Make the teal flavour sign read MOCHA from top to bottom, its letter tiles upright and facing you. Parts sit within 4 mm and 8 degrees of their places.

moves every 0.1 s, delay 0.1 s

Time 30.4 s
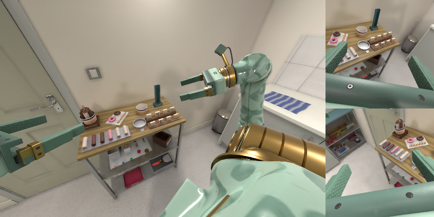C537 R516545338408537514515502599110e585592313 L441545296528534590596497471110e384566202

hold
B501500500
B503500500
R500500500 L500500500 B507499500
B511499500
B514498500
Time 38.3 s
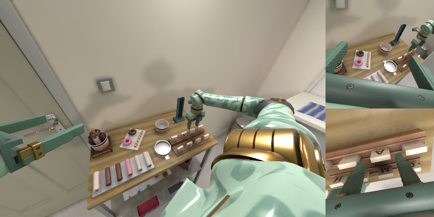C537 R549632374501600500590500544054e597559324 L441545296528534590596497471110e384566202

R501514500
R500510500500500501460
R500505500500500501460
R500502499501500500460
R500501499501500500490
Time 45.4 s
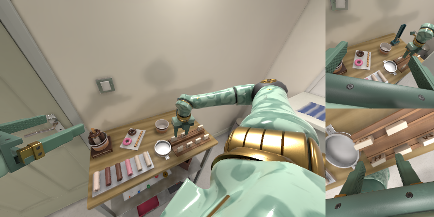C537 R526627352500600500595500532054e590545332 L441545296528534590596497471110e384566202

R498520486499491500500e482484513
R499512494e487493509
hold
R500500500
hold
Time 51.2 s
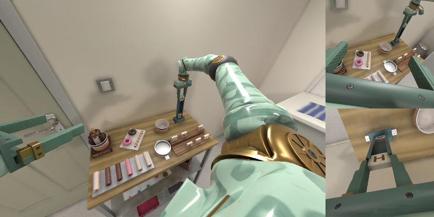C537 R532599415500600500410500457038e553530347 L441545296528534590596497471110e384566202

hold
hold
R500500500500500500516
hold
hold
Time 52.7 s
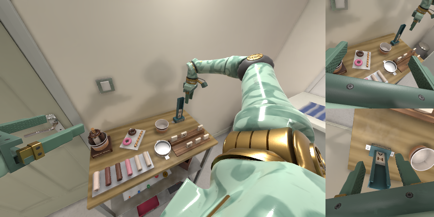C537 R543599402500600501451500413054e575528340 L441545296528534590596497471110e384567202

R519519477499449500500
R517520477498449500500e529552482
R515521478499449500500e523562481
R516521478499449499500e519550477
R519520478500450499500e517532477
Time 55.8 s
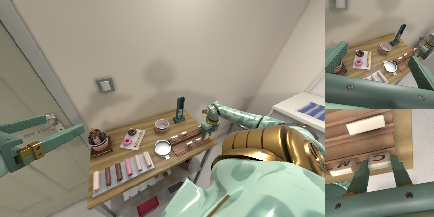C537 R572643367500600500590500544038e605571305 L441545296528534590596497471110e384567202

R491461510500509500500
R486460517500526500500
R481464523500542500500
R480468524500550500500
R482471523500553500500
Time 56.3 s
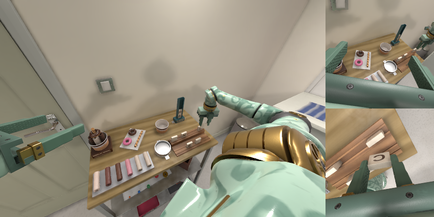C537 R565623376500600500600500497038e603565313 L441545296528534590596497471110e384567202

R482472522501553500500
R482473521501553500500
R483474521501553500500
R483474521501551500500
R485477518501545500500
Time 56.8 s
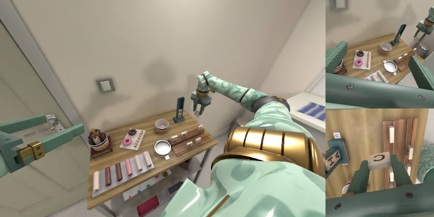C537 R554609388500600500549500413038e595558326 L441545296528534590596497471110e384567202

R488481515500538500500
R490481515500538501500
R488477519501545501500
R481477521501550501500
R478477524501552500500
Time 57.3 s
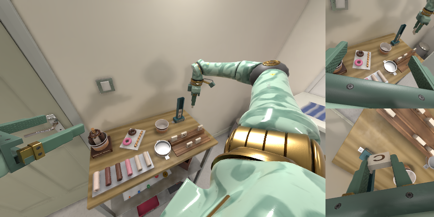C537 R547597398500600500469500405038e584532335 L441545296528534590596497471110e384567203

R478479527501551500500
R475486531501543500500
R475493531501532500500
R480501523501518500500
R489506513501506500500
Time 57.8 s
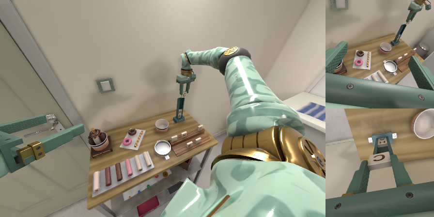C537 R534589413500600499411500455038e559523345 L441545296528534590596497471110e384566202

R497505505
hold
hold
hold
R501503500
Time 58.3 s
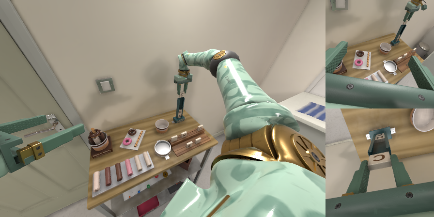C537 R532591415500600500410500457038e552526347 L441545296528534590596497471110e384567202

R501506500
R500508499
R500510499
R501511500
R501510500
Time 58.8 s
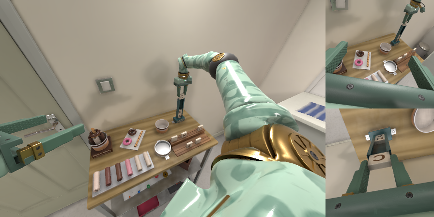C537 R532596415500600500410500457038e552528347 L441545296528534590596497471110e384567202

R500508499
R500507499
hold
R501501500
hold
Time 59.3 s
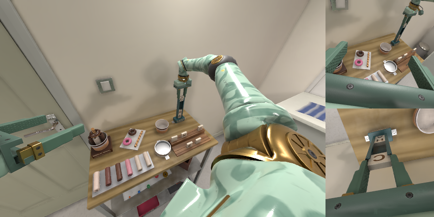C537 R532600415500600500410500457038e552530347 L441545296528534590596497471110e384567202

R500499499
hold
R500499499500501500500
hold
hold
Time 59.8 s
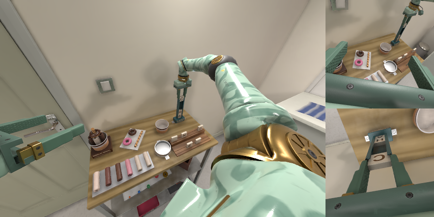C537 R532600415500600500410500457038e552530347 L441545296528534590596497471110e384567202

R501499499500500500516
hold
R500500500
R500500500
R500498499
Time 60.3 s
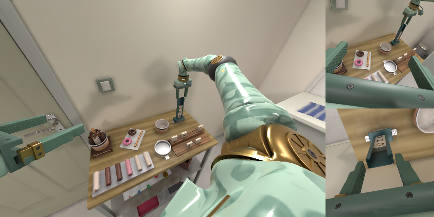C537 R532600415500600500410500457054e552530348 L441545296528534590596497471110e384567203

R500493498
R499488494500497500500
R495489480500485500500
R492493467500472500500e536487489
R492499464499460500500
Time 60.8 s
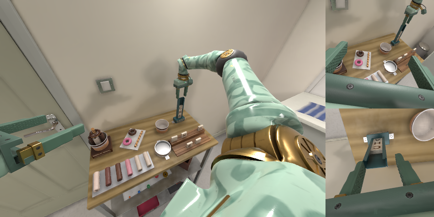C537 R530595409500600500418501443054e558525345 L441545296528534590596497471110e384566202

R492503466499450500500
R492507469499447500500
R493509469499446500500
R493510470499447500500e517506494
R493511471499447499500e513507496
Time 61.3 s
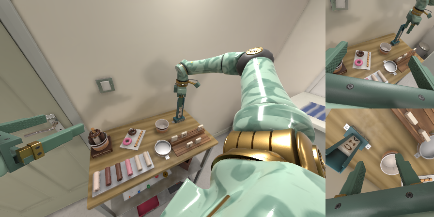C537 R526598392500600501499501400054e573523340 L441544296528534590596497471110e384566203

R493512472499447499500e511506496
R493513472499447500500e510506496
R493513472499447500500e508506497
R494512472499448500500
R494513472499447500500
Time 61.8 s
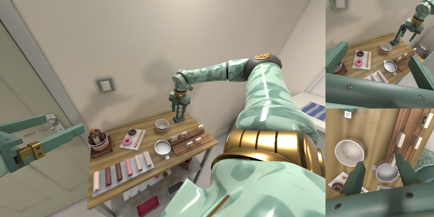C537 R522605376500600500585500447054e579527338 L441545296528534590596497471110e384567202

R493514472499447500500
R492519468499450500500
R492526467500456500500
R495535477500473500500
R498539488499490500500
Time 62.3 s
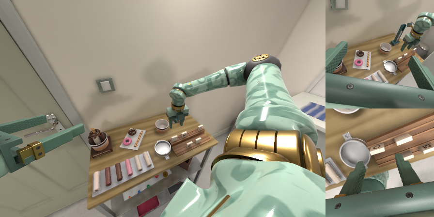C537 R518617360500600500594500534054e579528338 L441545296528534590596497471110e384567203

R499531496500498501500
R500519500
R501508500
R501502500500501500500
hold
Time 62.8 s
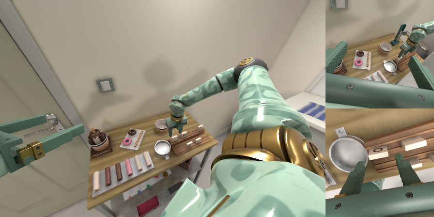C537 R518629358500600500592500539054e573531341 L441545296528534590596497471110e384566203

hold
hold
hold
R499504500
R498510500
R498515500
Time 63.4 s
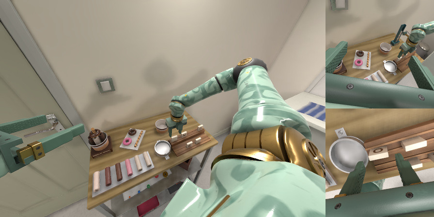C537 R517630358500600500592500538054e572531342 L441545296528534590596497471110e384567203

R499517500
R500514500
R500509499500500500460
R500505499500500500460
R500501500500500500460
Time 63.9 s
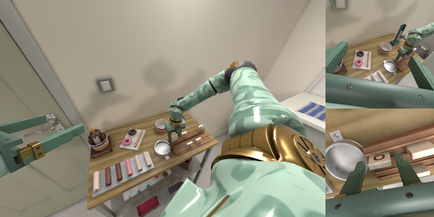C537 R517638358500600500592500538053e567533344 L441545296528534590596497471110e384566202

R501500500500500500490
R501499500500500500490
R501494500500500500490
R500486501
R501473505500503500500
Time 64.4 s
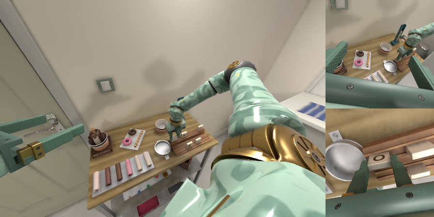C537 R517637358500600500592500538038e568533344 L441545296528534590596497471110e384567202

R503463511500510500500
R506462520500526500500
R507466527500541500500
R507471528500549500500
R507474527501552499500
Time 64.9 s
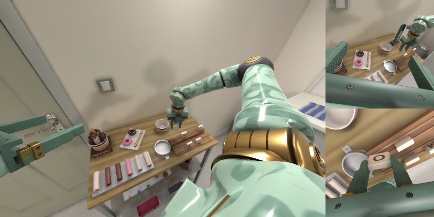C537 R519620367499600500600501502038e576529340 L441545296528534590596497471110e384567203

R507476526501552499500
R507477525500552500500
R507477525500552500500
R507476525501552500500e496495501
R507476525501551500500e494495502
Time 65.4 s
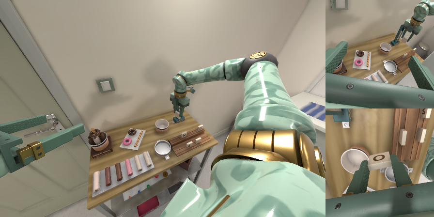C537 R523606381500600499555500416038e576526339 L441545296528534590596497471110e384567202

R507477526501552500500e491494503
R507478526501552499500
R507479527501552500500
R508481529501552500500
R508484531501550500500
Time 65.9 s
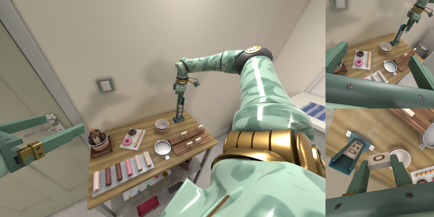C537 R527594396500600500459500409038e570522341 L441545296528534590596497471110e384567202

R509489535501542500500
R510495536501531500500
R508501528501518500500
R505505516
R503504506
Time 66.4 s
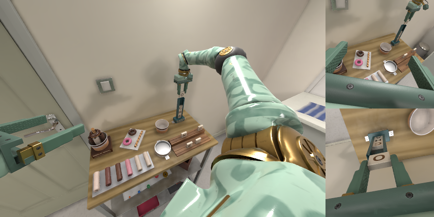C537 R531590413500600500410499457038e555524346 L441545296528534590596497471110e384567202

R501501501
R500499500500500500500
hold
hold
R500503500
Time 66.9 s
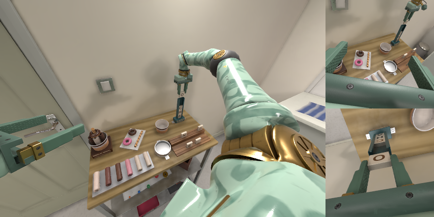C537 R532591415500600500410500457038e552526347 L441545296528534590596497471110e384567202

R500507501
R500509501
R500510500
R500510499
R500510499
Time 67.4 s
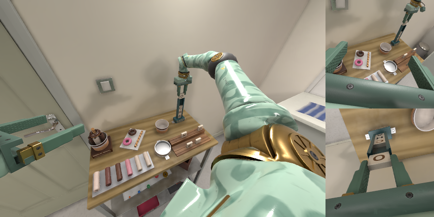C537 R532595416500600500410500457038e552528347 L441545296528534590596497471110e384567202

R500510500
R500508500
R500504500
hold
hold
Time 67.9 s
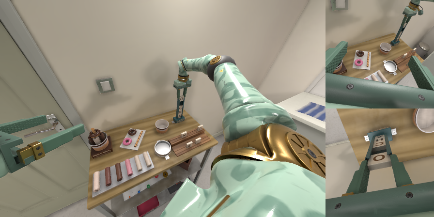C537 R532600416500600500410500457038e551530348 L441545296528534590596497471110e384567202

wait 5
R499499500500500500516
hold
hold
hold
R501496499
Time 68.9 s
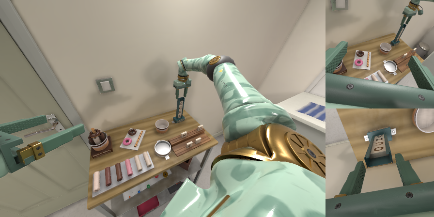C537 R531600416500600500410500457054e551530348 L441545296528534590596497471110e384567202

R502491498
R506489489500495500500
R512492474500485500500e543486488
R515499466500471500500e551493485
R515508465499458500500e546502484
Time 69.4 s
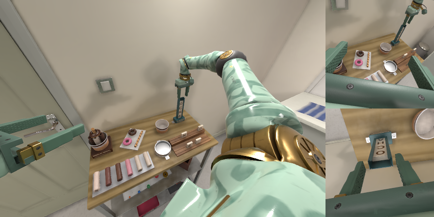C537 R534596410500600500415500448054e561525345 L441545296528534590596497471110e384567202

R513514468499452500500e538509486
R511517471499449500500e533515487
R511519473499448499500e530521487
R512519474499450499500
R511519475499452499500e528546484
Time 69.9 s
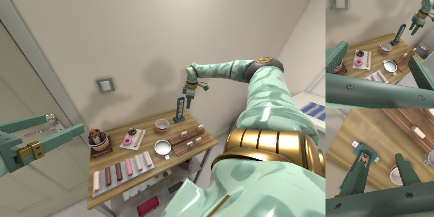C537 R541603394500600501488501401054e583531336 L441545296528534590596497471110e384566202

R507518477499456500500e522562484
R507517479499459500500e515554483
R510518478499457499500e513535482
R512519476499452499500
R512520474499449499500
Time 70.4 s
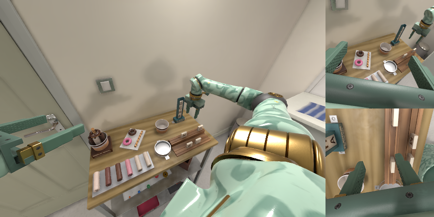C537 R546613381500600500568500427054e594557327 L441545296528534590596497471110e384567202

R511520474500449500500
R511521474500449500500
R512522474499450500500
R511525474499458500500
R510528476500469500500
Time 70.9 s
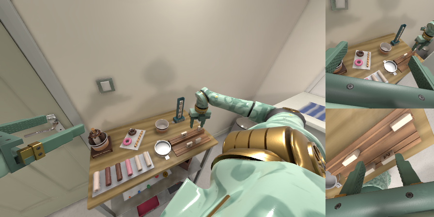C537 R552625367500600500599500516054e602564315 L441545296528534590596497471110e384567202

R507524483500482500500
R503516492
R501508498
hold
R500500500500500500500
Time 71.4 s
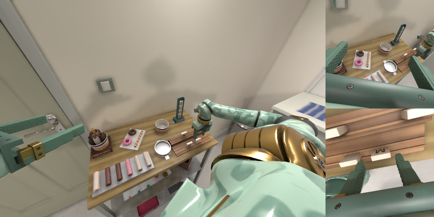C537 R556636360500600500589500545054e605566309 L441545296528534590596497471110e384567202

hold
hold
R500503499
R501508499
R502514500500501500500
R501517500
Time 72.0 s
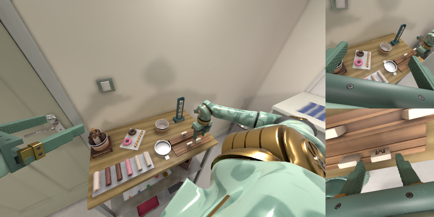C537 R556638360500600500589500545054e605567309 L441545296528534590596497471110e384567202

R500515499
R500510499500500500460
R501505500500500500460
R501501500500500500460
R500500500500500500490
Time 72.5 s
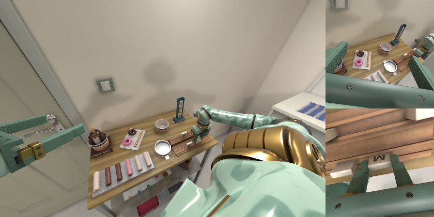C537 R556645360500600500590500544038e604569310 L441545296528534590596497471110e384567202

R500500500500500500490
R500494500501500500490
R500486500
R498474504500503500500
R495462511499509500500
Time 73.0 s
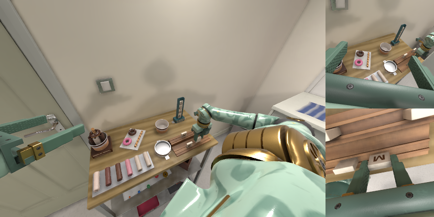C537 R556641360500600500590500543038e604568309 L441545296528534590596497471110e384567202

R491459520499524500500
R489463526500541500500
R488467528501550499500
R489471526500552499500
R489473525501553500500
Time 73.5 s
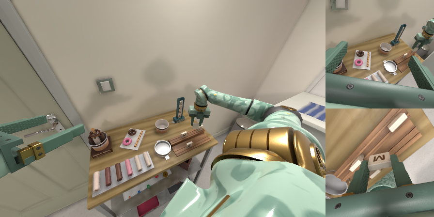C537 R551621372500600500598500479038e600563318 L441545296528534590596497471110e384567202

R489473525501553500500
R489473525501553500500
R489474524501553500500
R490473524501554501500e482449520
R492472525501554501500e478434518
